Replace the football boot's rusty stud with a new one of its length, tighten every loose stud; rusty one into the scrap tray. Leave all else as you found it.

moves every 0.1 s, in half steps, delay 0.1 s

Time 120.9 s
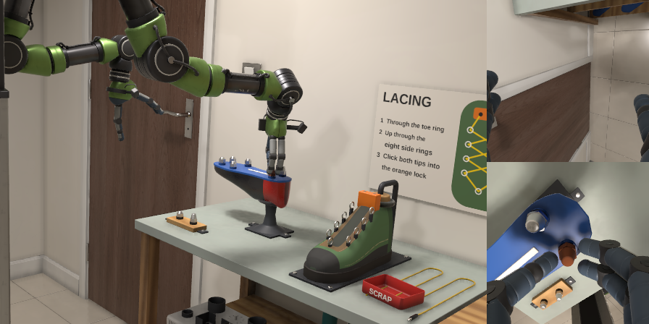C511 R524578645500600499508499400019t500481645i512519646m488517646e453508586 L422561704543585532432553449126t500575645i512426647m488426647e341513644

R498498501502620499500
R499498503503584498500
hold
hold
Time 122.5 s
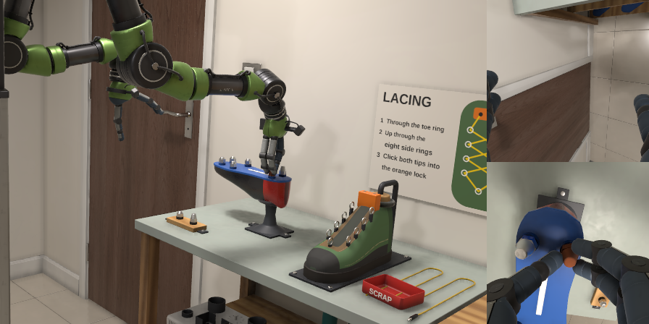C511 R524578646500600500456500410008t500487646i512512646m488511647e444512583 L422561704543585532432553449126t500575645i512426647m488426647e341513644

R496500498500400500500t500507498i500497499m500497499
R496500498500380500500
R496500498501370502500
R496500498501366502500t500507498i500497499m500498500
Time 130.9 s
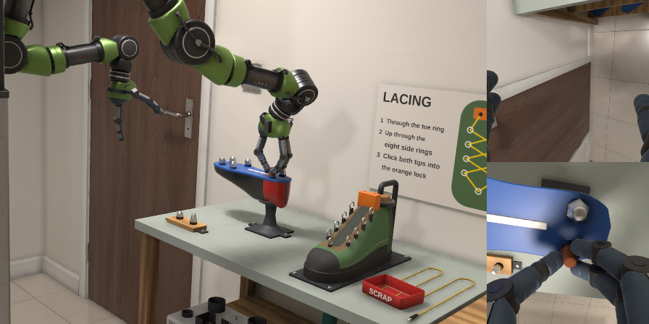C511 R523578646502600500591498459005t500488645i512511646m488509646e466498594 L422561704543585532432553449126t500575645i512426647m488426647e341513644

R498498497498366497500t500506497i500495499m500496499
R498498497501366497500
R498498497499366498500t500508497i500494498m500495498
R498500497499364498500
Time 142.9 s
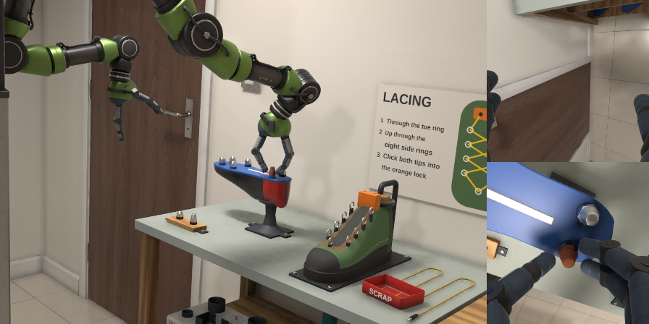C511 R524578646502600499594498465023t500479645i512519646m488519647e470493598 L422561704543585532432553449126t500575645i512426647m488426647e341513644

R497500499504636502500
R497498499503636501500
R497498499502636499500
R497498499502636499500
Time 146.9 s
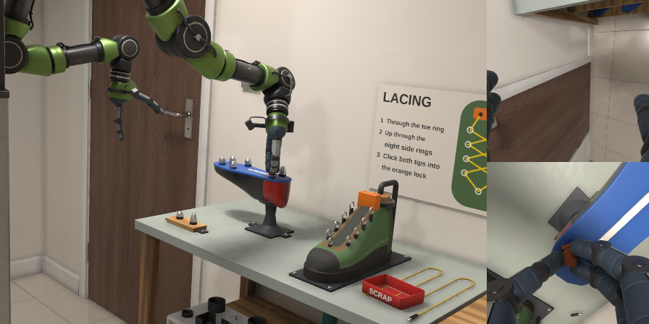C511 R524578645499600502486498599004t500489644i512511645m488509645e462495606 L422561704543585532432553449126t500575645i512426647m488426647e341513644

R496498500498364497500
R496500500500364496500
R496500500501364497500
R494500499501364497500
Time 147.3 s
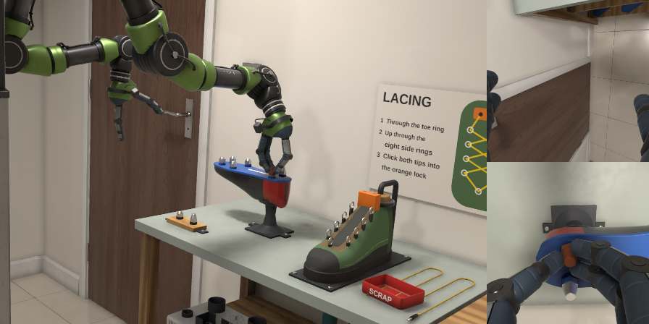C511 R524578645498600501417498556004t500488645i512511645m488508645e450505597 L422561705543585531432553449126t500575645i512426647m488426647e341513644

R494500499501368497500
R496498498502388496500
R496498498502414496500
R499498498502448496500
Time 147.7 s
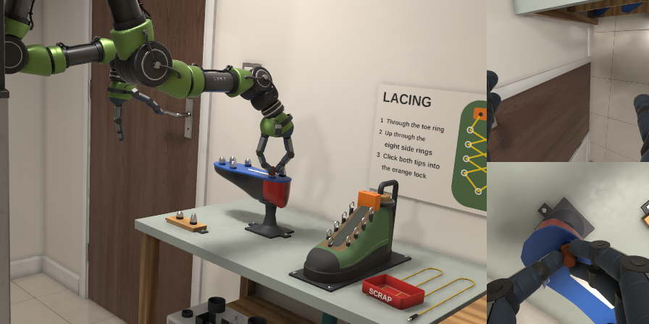C511 R524578646499600500401499484004t500488645i512510645m488508645e443511587 L422561705543585532432553449126t500575645i512426647m488426647e341513644

hold
hold
hold
hold
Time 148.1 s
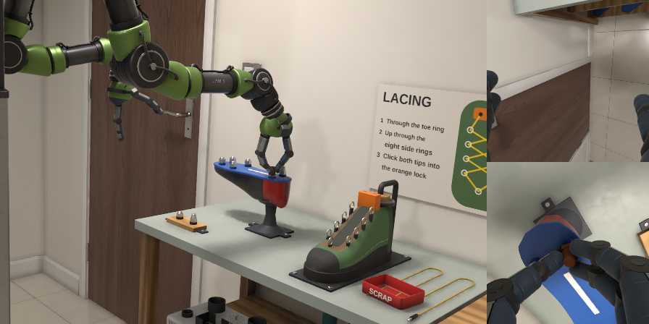C511 R524578646500600500405500469004t500488645i512510645m488508645e441512585 L422561704543585532432553449126t500575645i512426647m488426647e341513644

R498500497t500505498i500498499m500498499
R497500495500504500500t500499500i500499500m500499500
R497500495500514500500t500498500i500501500m500502500
R497500495500528500500t500497500i500503500m500503500
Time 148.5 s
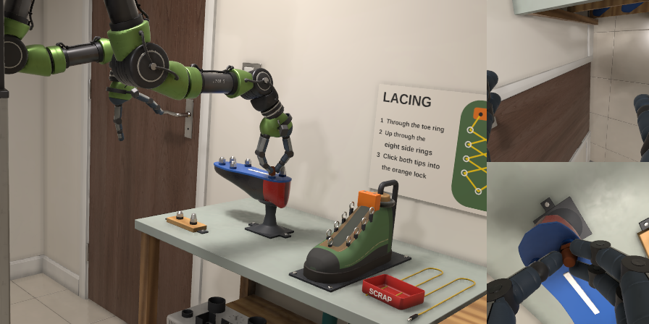C511 R524578646499600500405499470005t500486645i512511645m488508645e441512585 L422561705543585532432553449126t500575645i512426647m488426647e341513644

R498500497500562500500t500497500i500505500m500505500
R498498497499598498500t500495500i500506500m500510501
R499496498499624498500t500495500i500505501m500511502
R500496500499636498500t500496500i500504501m500507501
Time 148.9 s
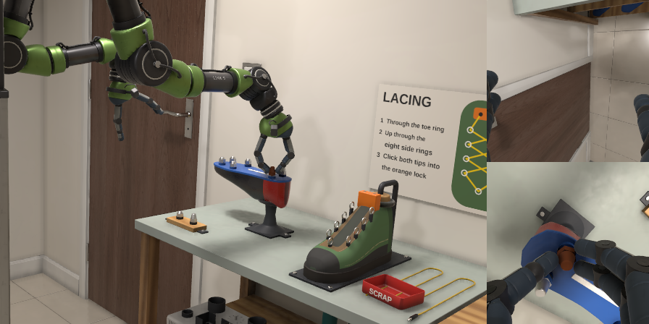C511 R523578645498600500401498512016t500481645i512516645m488515645e443511588 L422561704543585532432553449126t500575645i512426647m488426647e341513644

R501496502499638498500t500499500
R500496500499640498500
R499496498500640500500i500501500
R498498497501640502500
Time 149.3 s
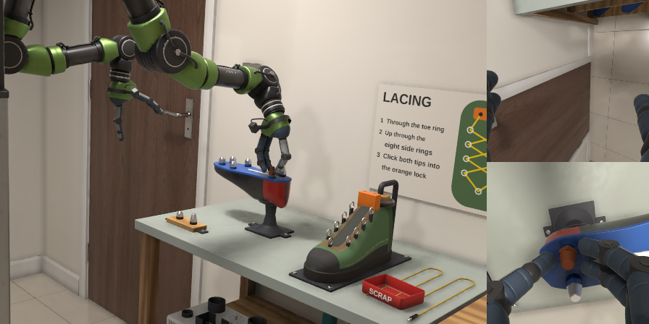C511 R523578645500600501444499583022t500479645i512518646m488519646e452504599 L422561705543585532432553449126t500575645i512426647m488426647e341513644

R498498497501638502500
R498498497503638501500
R498496497503638501500
R498496497503640501500
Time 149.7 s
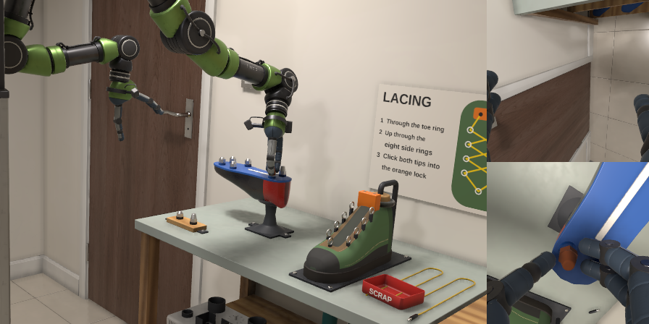C511 R523578645501600503526497596023t500479645i512519646m488519646e465492607 L422561704543585532432553449126t500575645i512426647m488426647e341513644

R498496497501640502500
R498496497501640502500
R496496498499638503500
R496498498499638503500
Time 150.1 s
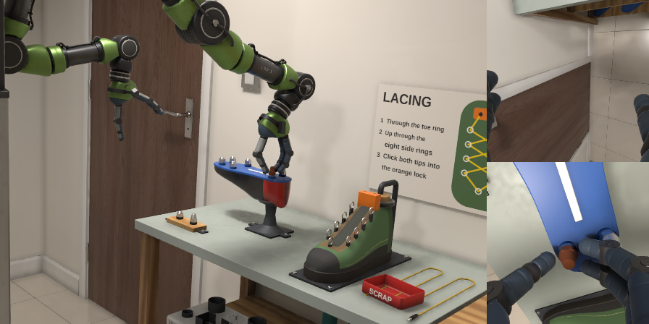C511 R523578645503600502591496542023t500479645i512519646m488519646e473486606 L422561704543585531432553449126t500575645i512426647m488426647e341513644

R497498499500640504500
R497498499500640504500
R497496499503640505500
R499498498504638502500
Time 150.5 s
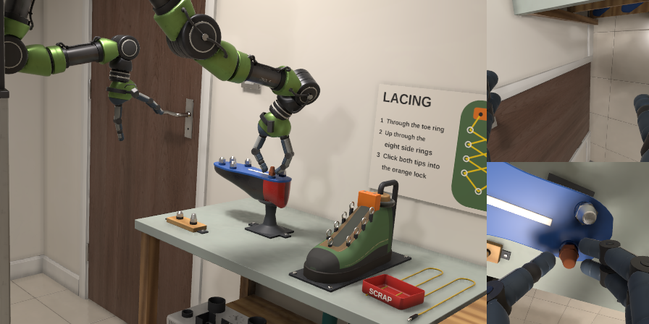C511 R523578646501600499591498458023t500479645i512519646m488519646e469494597 L422561704543585532432553449126t500575645i512426647m488426647e341513644

R497498499503638501500
R497498499503640501500
R497498499502640499500
R497498499502634499500
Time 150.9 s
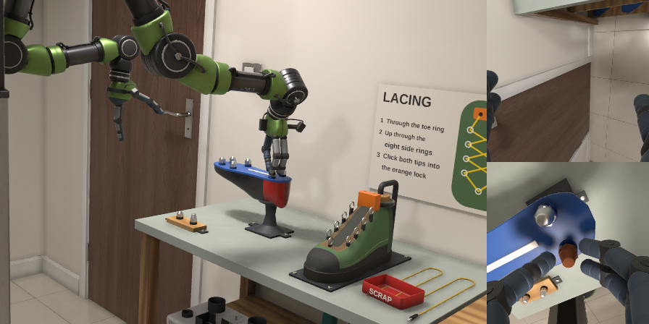C511 R524578646499600499527500404023t500479645i512519646m488519646e457506587 L422561704543585532432553449126t500575645i512426647m488426647e341513644

R498498501502594499500
R498498501502548499500
hold
hold
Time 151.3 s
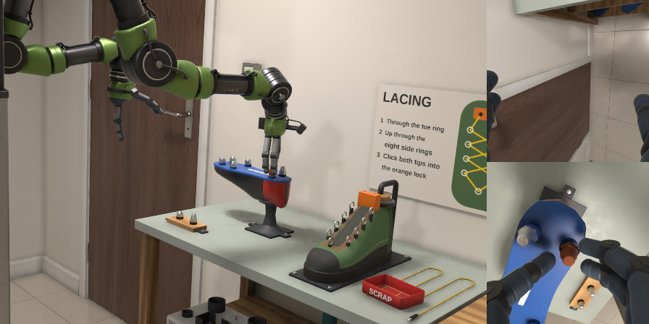C511 R523577646499600500475500403023t500479645i512519646m488519646e447511583 L422561704543585532432553449126t500575645i512426647m488426647e341513644

R499500498
R499500498t500503500i500497500m500498500
R499506498t500504500i500496500m500496500
R499514498499498498500t500504500i500496500
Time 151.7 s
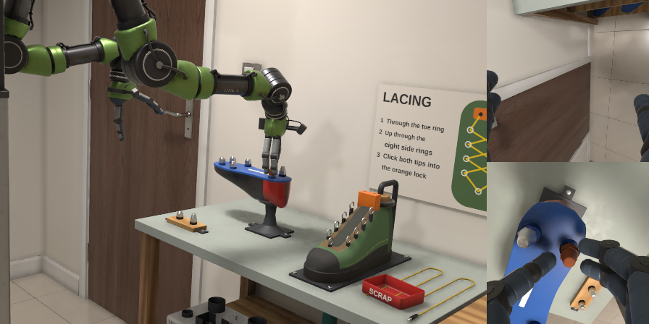C511 R524578646500600500475500403020t500481645i512518646m488519646e447511583 L422561704543585532432553449126t500575645i512426647m488426647e341513644

R499516498499496498500t500504500i500496500m500496500
R499510498499492498500t500504500i500496500m500496500
R499504498500484500500t500501500i500499500m500499500
R499500498500474500500t500504498i500498499m500498499
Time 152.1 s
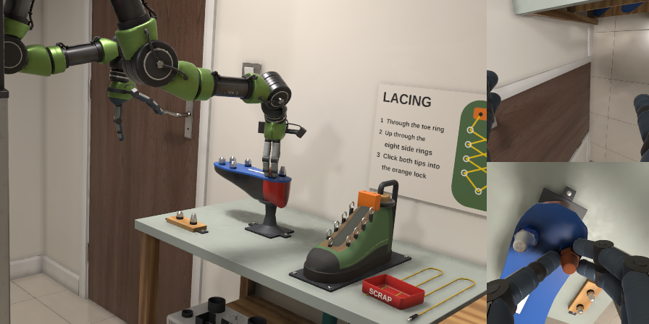C511 R524580646500600500478500402012t500485645i512513646m488514646e447510583 L422561704543585532432553449126t500575645i512426647m488426647e341513644

R499500498500452500500t500507497i500496498m500496498
R498500497500430500500
R498498497500402500500t500508497i500495498m500495498
R498498497500382500500t500509496i500495498m500494498
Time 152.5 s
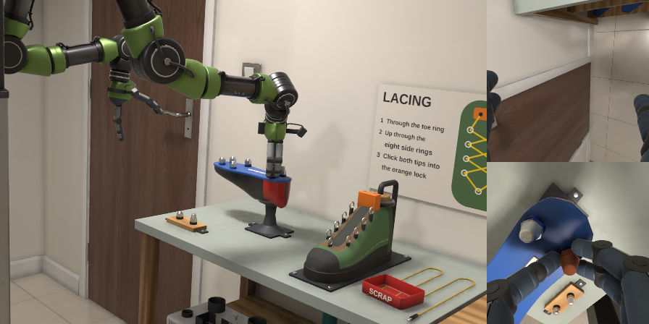C511 R524580646501600499511499401010t500485645i512512645m488513646e451509585 L422561704543585532432553449126t500575645i512426647m488426647e341513644

R498498497498368501500t500510496i500494498m500493498
R498498497498364501500
R498496497497362499500
R498496497497364499500
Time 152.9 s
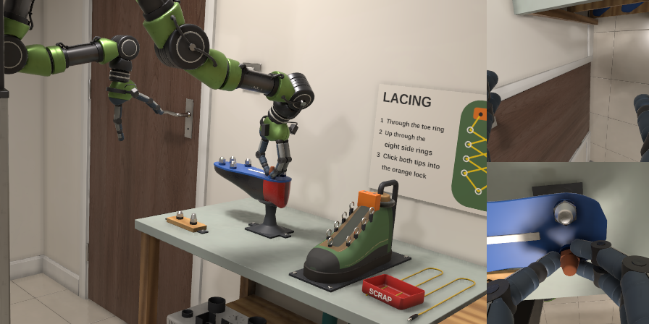C511 R523581646502600499579498438009t500486644i512511645m488513646e464500592 L422561704543585532432553449126t500575645i512426647m488426647e341513644

R498496497498364497500
R498496497498364497500
R500496496499362498500
R500496496497362499500
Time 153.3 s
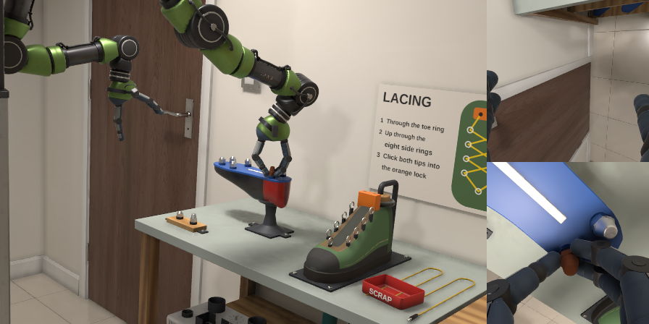C511 R523581645504600501598496517009t500486644i512511645m488513646e473488602 L422561704543585532432553449126t500575645i512426647m488426647e341513644

R500496496497362499500
R501496497497362499500
R501496497496362500500
R501496497494362499500
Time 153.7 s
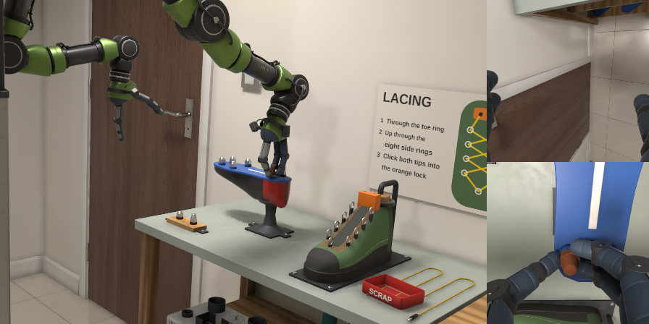C511 R523580645502600503552496585009t500486644i512511645m488513646e473484609 L422561704543585532432553449126t500575645i512426647m488426647e341513644

R502498499494362499500
R500498500494362499500
R500498500496362498500
R500498500498362497500
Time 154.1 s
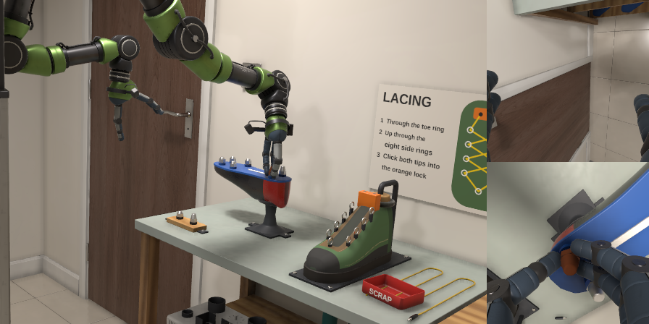C511 R524580645499600501470499595009t500486644i512511645m488513646e461495606 L422561704543585532432553449126t500575645i512426647m488426647e341513644

R500498500498364497500
R497498499500364496500
R497498499501364497500
R497496499501364497500
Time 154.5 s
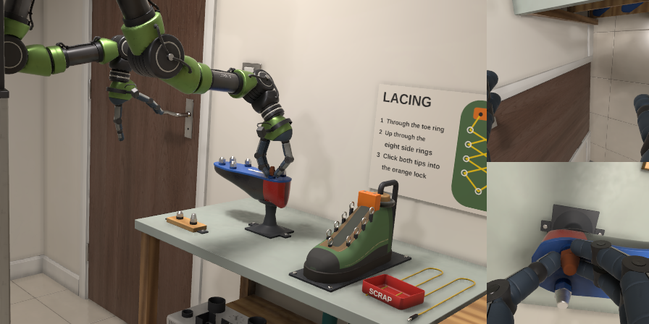C511 R524580645499600500409499541009t500486644i512511645m488513646e448506595 L422561704543585532432553449126t500575645i512426647m488426647e341513644

R500496500501384497500
R500496500502410496500
R499494498503446498500
R499490498502474499500
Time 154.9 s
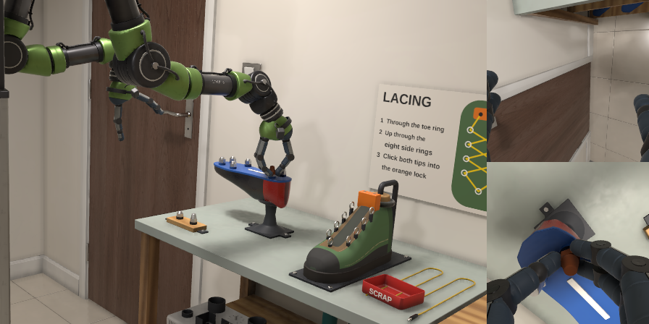C511 R524580645501600499403500475009t500486644i512511645m488513646e442511586 L422561704543585532432553449126t500575645i512426647m488426647e341513644

Rm500492497
hold
hold
R497490499
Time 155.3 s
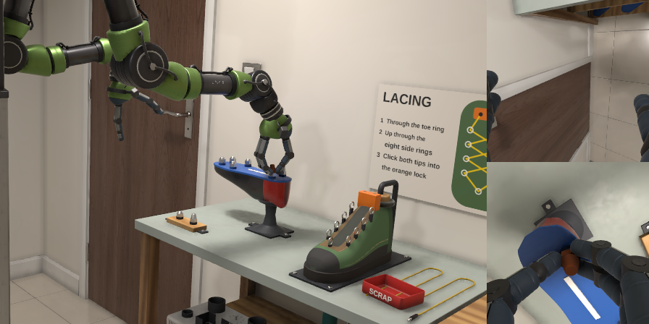C511 R524579645501600499405501469009t500486644i512511645m488513646e441512585 L422561704543585532432553449126t500575645i512426647m488426647e341513644

R497480499
R497468499
R497458499
R497446499
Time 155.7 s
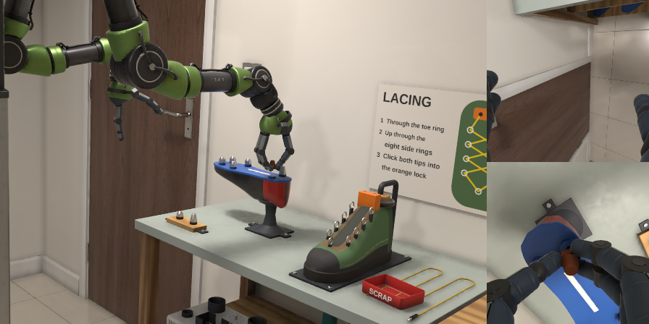C511 R524575645501600500405501469009t500486644i512511645m488513646e441512585 L422561704543585532432553449126t500575645i512426647m488426647e341513644

R499440494500502500500
R499452468500510500500
R499472437500520500500
R499486404500532500500
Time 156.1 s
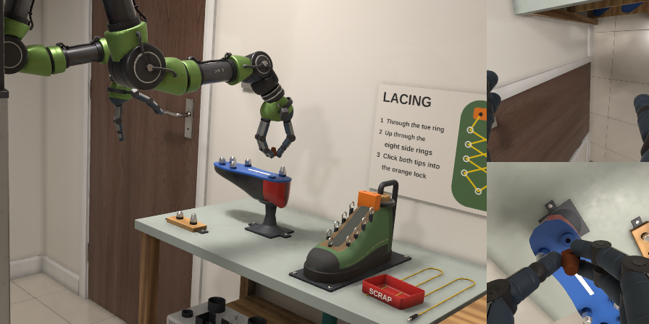C511 R524566643501600500404501472009t500486644i512511645m488513646e440513584 L422561705543585531432553449126t500575645i512426647m488426647e341513644

R497490384500540500500
R496488373501544502500
R496488373500546500500
R499488373500546500500
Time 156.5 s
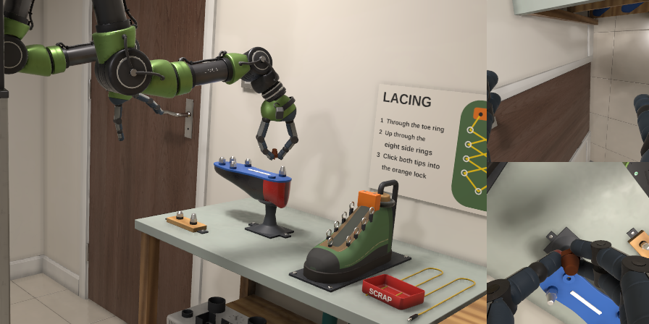C511 R524564622500600501400500496009t500486644i512511645m488513646e434515576 L422561704543585532432553449126t500575645i512426647m488426647e341513644

R497490374498548501500
R497490374498548501500
R496490380498548501500
R497490393499542498500
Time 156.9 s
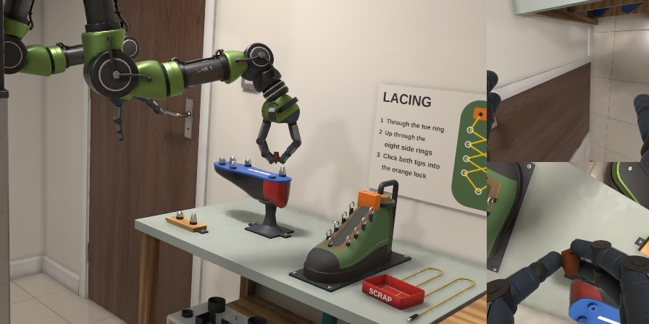C511 R523563600500600501403500525009t500486644i512511645m488513646e428517570 L422561704543585532432553449126t500575645i512426647m488426647e341513644

R497490408497536499500
R498492428497530499500
R497494446498522501500
R497496469500514500500
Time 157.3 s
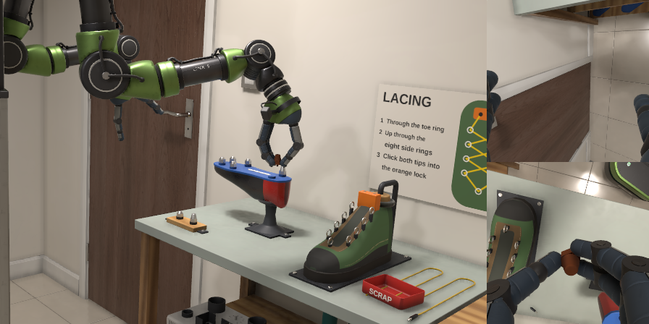C511 R523561584500600500411500546009t500486644i512511645m488513646e426517567 L422561704543585532432553449126t500575645i512426647m488426647e341513644

R498498485
hold
hold
Rt500508497m500491496
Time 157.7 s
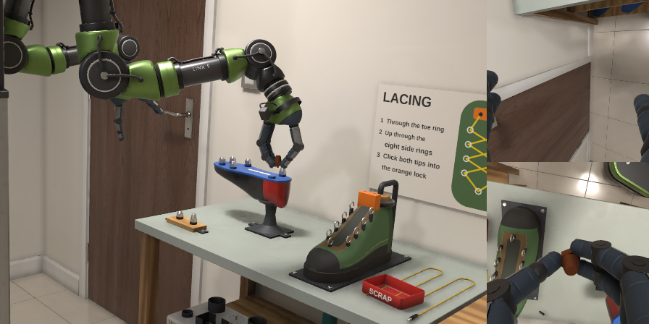C511 R523561581500600500413500550009t500486644i512511645m488513646e425517567 L422561704543585532432553449126t500575645i512426647m488426647e341513644

hold
hold
R498498501
hold
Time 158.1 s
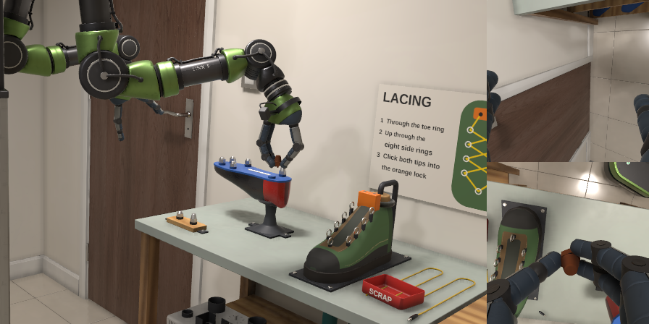C511 R523561581500600500413500550008t500486644i512511645m488513646e425517567 L422561704543585532432553449126t500575645i512426647m488426647e341513644

R498498501
hold
hold
hold
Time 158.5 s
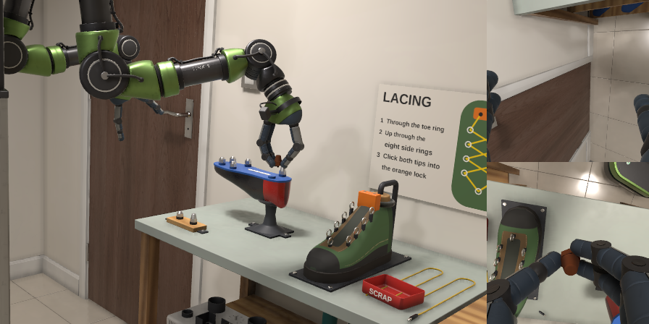C511 R523561581500600500413500550008t500486644i512511645m488513646e425517567 L422561704543585532432553449126t500575645i512426647m488426647e341513644

B501496502
B501488505
B502478508
B502469511
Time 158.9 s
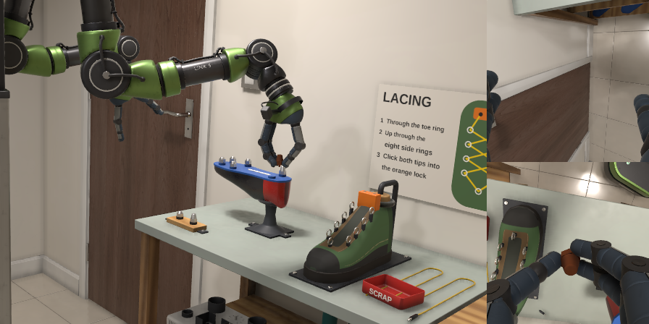C511 R525561581501600500413501549008t500486644i512511645m488513646e427517566 L422562703543585532433553449126t500575645i512426647m488426647e342513643

B503461514
B504455516
B505449519
B505444521
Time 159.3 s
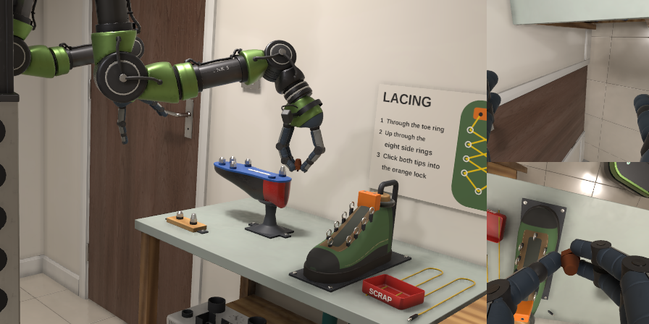C511 R536561572500600500411500545008t500486644i512511645m488513646e437517554 L428561689541585534435553446126t500575645i512426647m488426647e349513628

B505440522
B506437523
B506435524
B506435524
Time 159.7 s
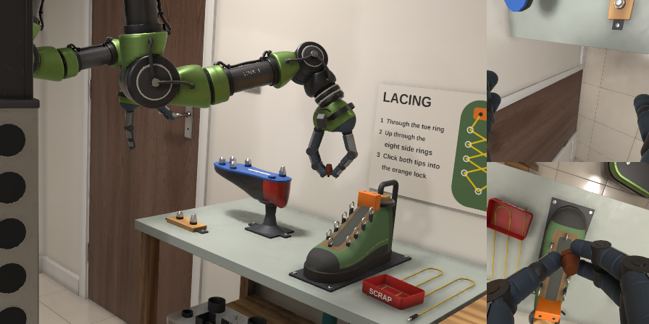C511 R552561562501600500408500539008t500486644i512511645m488513646e454517537 L437561671539585536439553442126t500575645i512426647m488426647e362513605

B505436524
B505439523
B505442522
B505447520
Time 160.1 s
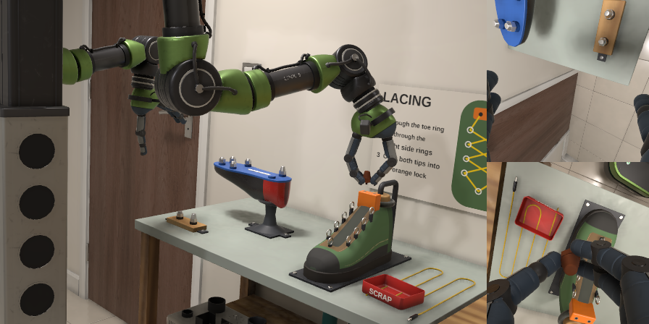C511 R570561551500600500405500532008t500486644i512511645m488513646e474517520 L447561652536585539443553438126t500575645i512426647m488426647e377513581

B505453517
B504460515
B503467512
B502475509
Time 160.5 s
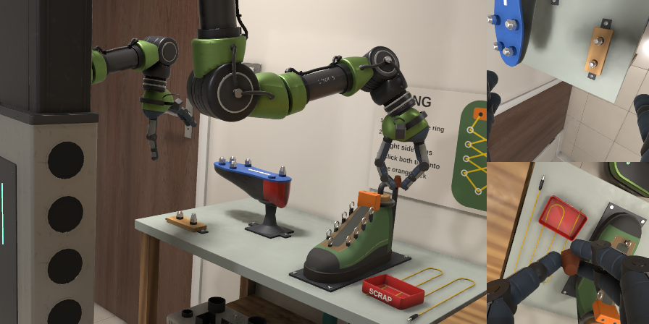C511 R584561545500600500404500527008t500486644i512511645m488513646e491517509 L456561640534585541446553435126t500575645i512426647m488426647e390513564

B501483506
hold
hold
hold
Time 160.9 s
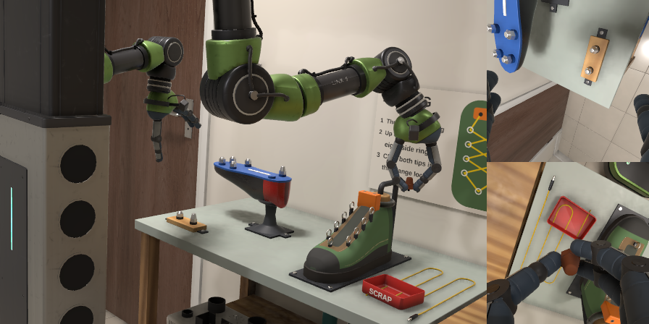C511 R588561543500600500403500526008t500486644i512511645m488513646e497517504 L459561636533585542447553434126t500575645i512426647m488426647e395513558

hold
hold
hold
hold
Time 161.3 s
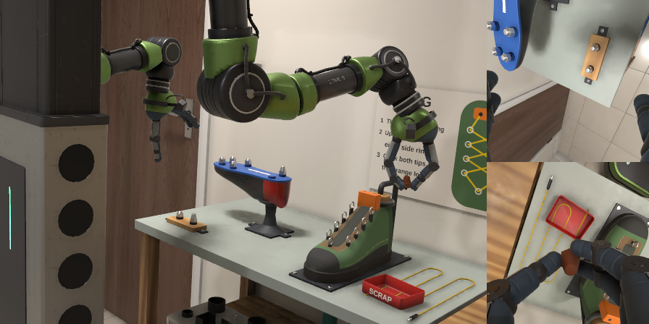C511 R587561544500600500403500526008t500486644i512511645m488513646e496517505 L458561637533585541447553434126t500575645i512426647m488426647e395513558

hold
hold
hold
R497518502
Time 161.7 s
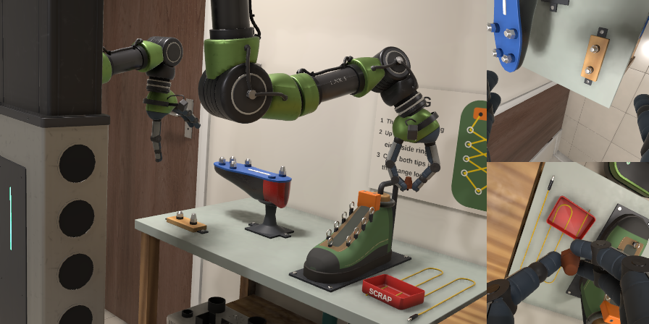C511 R587561543500600500403500526008t500486644i512511645m488513646e496517504 L458561636533585541447553434126t500575645i512426647m488426647e395513558

R498540504
R499568506
R500586507500498500500
R499600510
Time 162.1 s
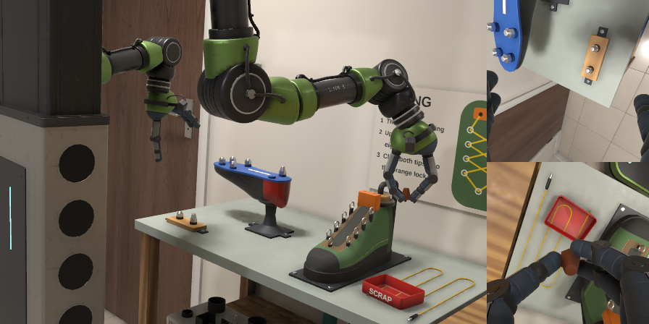C511 R587569544500600500403500526008t500486644i512511645m488513646e496517504 L458561636533585541447553434126t500575645i512426647m488426647e395513558

R500606512
R498610513500498500500
R498610513
R499610510
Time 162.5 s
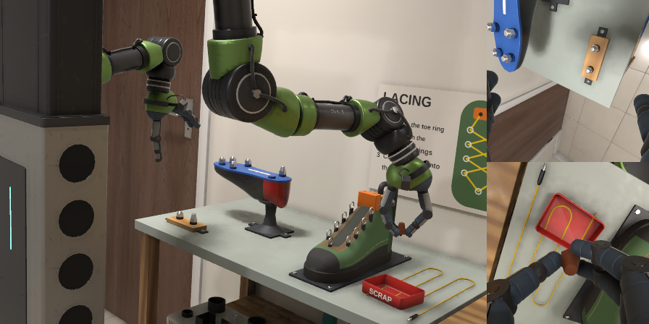C511 R588589547500600500403500525008t500486644i512511645m488513646e498517506 L458561636533585541447553434126t500575645i512426647m488426647e395513558

R498608508502498499500
R499602506
R498592504
R498578501
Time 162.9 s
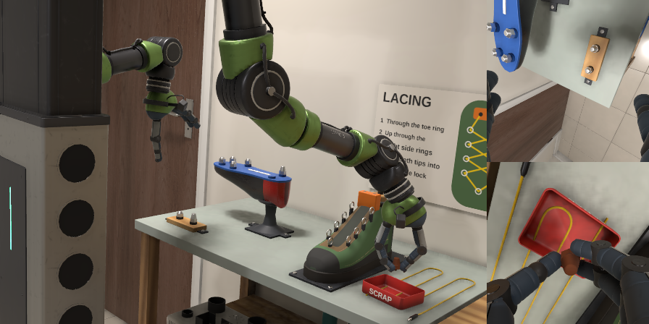C511 R588608548500600500403500524008t500486644i512511645m488513646e504516510 L458561636533585541447553434126t500575645i512426647m488426647e395513558

R500562500
R499544498
R499530498
hold
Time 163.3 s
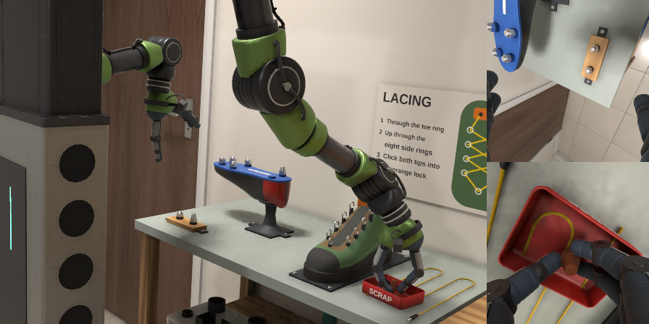C511 R588619548500600500403500524008t500486644i512511645m488513646e511514514 L458561636533585541447553434126t500575645i512426647m488426647e395513558

R497504499
hold
hold
hold
